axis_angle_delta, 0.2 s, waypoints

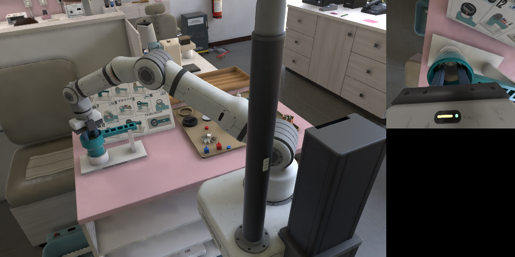R 573 482 104, -1 -2 -100, 36 -93 1, 30. Base. Camera -456 427 771, 78 -28 -56, -38 -92 -6

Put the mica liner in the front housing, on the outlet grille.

position: 0.0 0.0 -0.5; rotation: 0.68 -0.73 0.06 0.1; gripper: 3.3
base: 0.0 0.0 0.0
